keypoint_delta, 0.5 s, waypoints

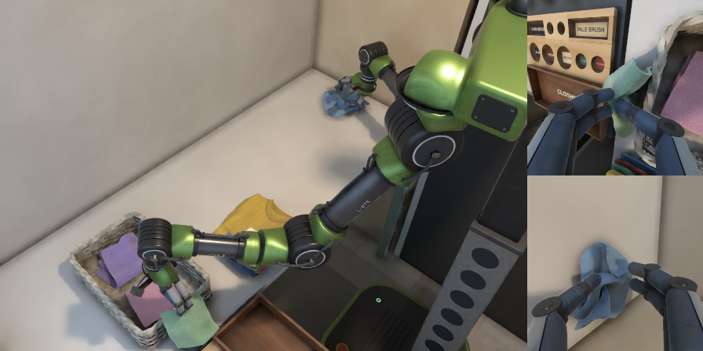R 312 1127 1522, -47 77 44, -55 -64 53, 33, tips 0 -26 146, 12 24 147, -12 24 147. L -194 1098 619, 35 88 -33, -64 48 60, 0, tips 0 7 141, 12 -9 145, -12 -9 145. Base. Camera 2050, 1 72 70, 100 -1 0

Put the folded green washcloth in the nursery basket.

R500500500503503498498497502t500500500i500500500m500500500 L401537593507496494506494495t500478487i500521489m500520490 B500500500
